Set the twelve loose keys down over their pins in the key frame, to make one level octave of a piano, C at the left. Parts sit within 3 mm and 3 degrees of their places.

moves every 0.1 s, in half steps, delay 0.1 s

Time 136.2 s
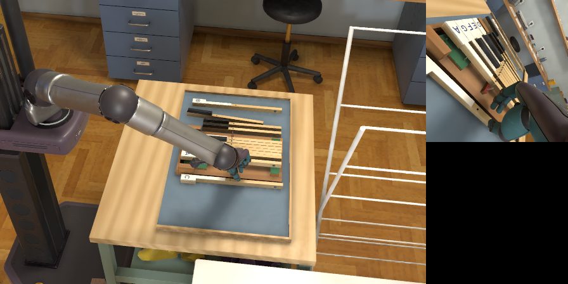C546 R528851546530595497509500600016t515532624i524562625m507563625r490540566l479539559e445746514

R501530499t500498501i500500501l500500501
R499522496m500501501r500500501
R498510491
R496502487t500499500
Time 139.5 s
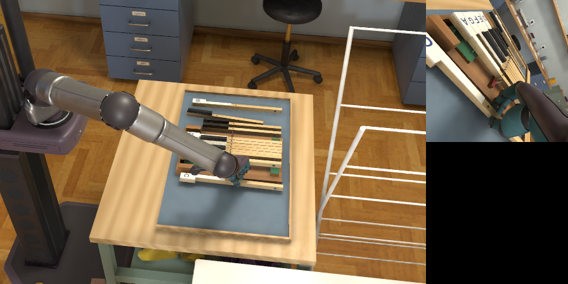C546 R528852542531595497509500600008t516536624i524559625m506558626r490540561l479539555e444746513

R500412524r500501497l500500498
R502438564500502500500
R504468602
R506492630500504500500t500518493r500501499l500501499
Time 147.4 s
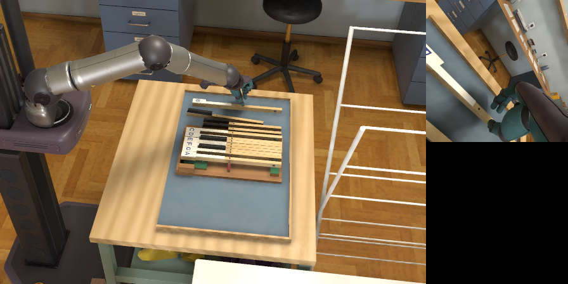C546 R536852638532595497510500599019t515530624i523563625m506564625r490540566l478539559e463749571

R499532499
R499530499
R497520500
hold
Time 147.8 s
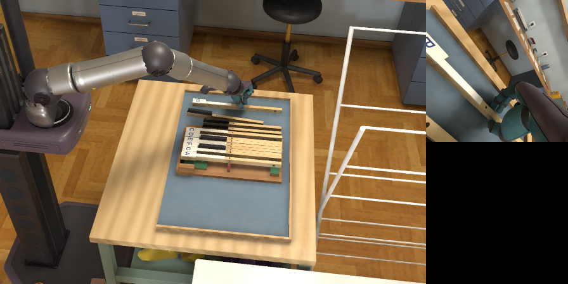C546 R536858638532595497511500599019t515530624i523564625m506564625r490540566l478539559e464753571

hold
hold
Rt500505500i500495500m500495500
hold
hold
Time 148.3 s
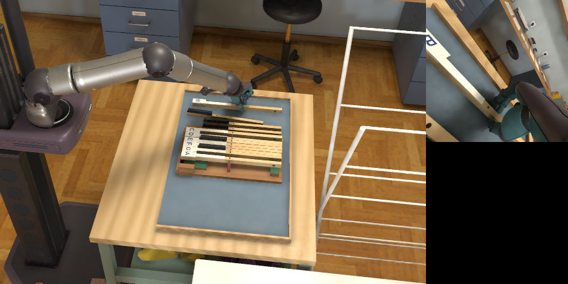C546 R536858638532595497511500599012t515533624i523560625m506560625r490540566l478539559e464753571

Rt500504500i500495500m500495500
Rt501500500i500499500m500499500
Rt501507498i500497499m500497498r500500499
Rt502514495i499494497m500494496r500500497l501500497
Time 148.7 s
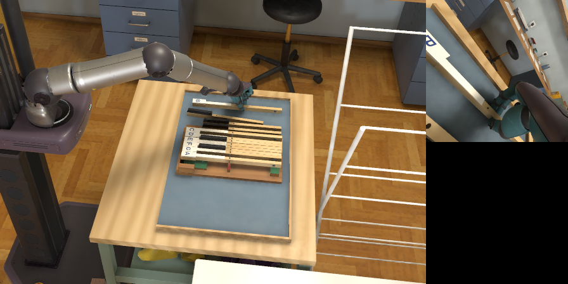C546 R536858638532595497511500599010t515534624i524559626m506559625r490540566l478539559e464753571

Rt502518493i499492497m500492496
R499496499r500500497
R499484499t501517494i498491497m499492497r500500497l501501497
R499468499
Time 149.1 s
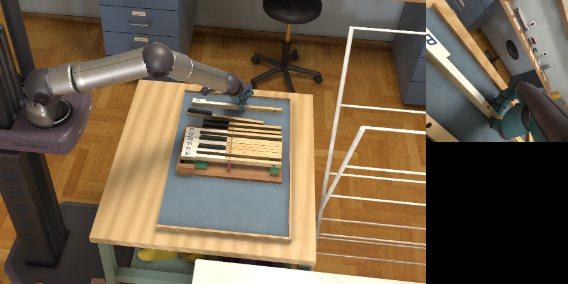C546 R536858638532595497511500599007t515536623i524558625m507558625r490540562l479539556e464753571

R499444499r500500497
R497426497r500501497l500500498
R497414494
R495414486
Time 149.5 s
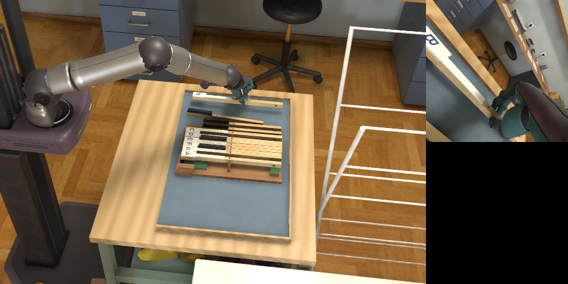C546 R536847638532595497511499599007t515536624i523558625m506558625r490541559l479540553e462745570

R494434452r500501498l500501498
R488458413
R485482380
R483494369500498500500r500501499l500501499e481480406
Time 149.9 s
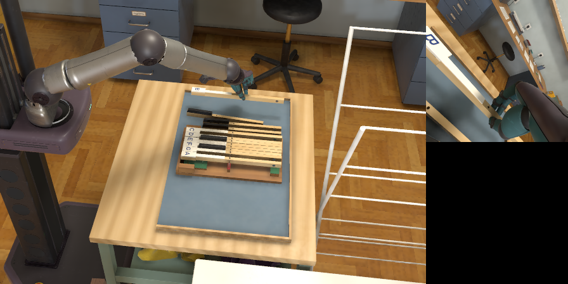C546 R535838626533594497511500599007t515536624i523558625m506558625r490542557l479541551e458737561

R482500365
R482500365
R482502365
R482502365499500499500
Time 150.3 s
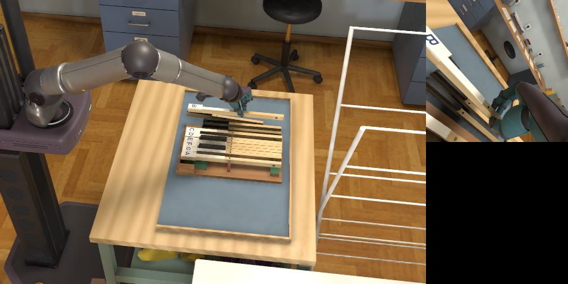C546 R533839603533594497510500600007t515536624i523558625m506558625r490542556l478542551e454735544

R482502365
R482502365
R482502365
R482504368e465508429
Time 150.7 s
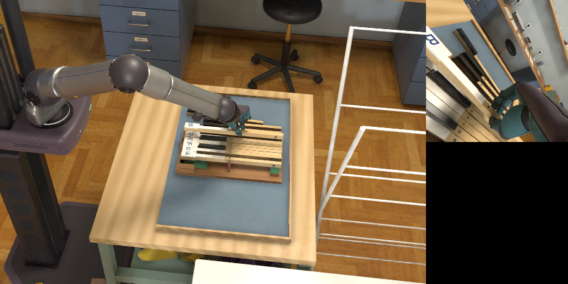C546 R530839579534594497510500600007t515536624i523558625m506558625r490542556l478542551e448735528

R484502376e469508439
R486504390501498499500e472510449
R489510420e483512464
R492516450e492516477
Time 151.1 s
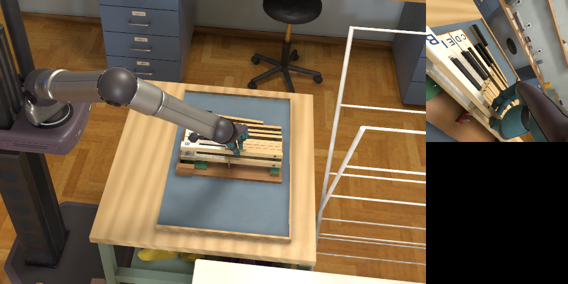C546 R528840560534594498509499600007t515536624i523558625m506558625r490542556l478542551e443737519

R495512477e499512490
R496508490e502508496
Re501504499
hold
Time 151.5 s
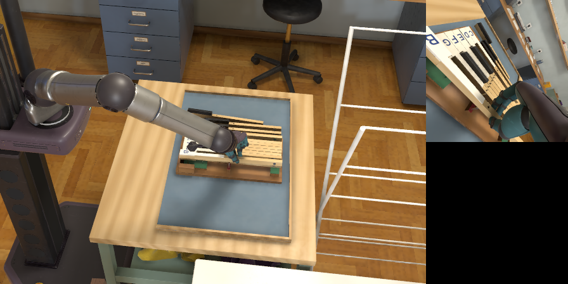C546 R527842557534594498509499600007t515536624i523558625m506558625r490542556l478542551e443738517

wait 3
R499496501
R497496503
hold
hold
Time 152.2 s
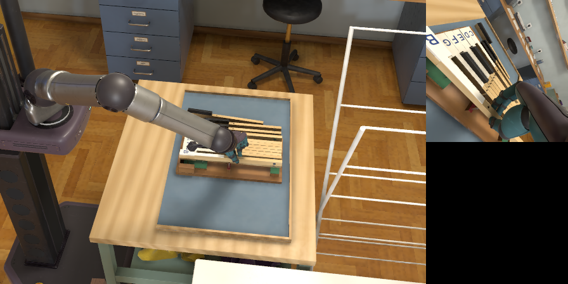C546 R527842557534594498509499600007t515536624i523558625m506558625r490542556l478542551e443738517

hold
R500504500504498499500t501516495m500491496r499501499
R500510497509498495500
R500514497509498495500
R499512499
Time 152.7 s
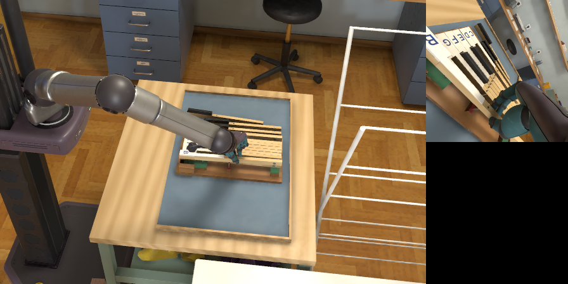C546 R528843557535594501508496600007t515535624i523558625m506558625r490543556l478542551e442741514

R499510499
R499508501
R497510500
R499508501
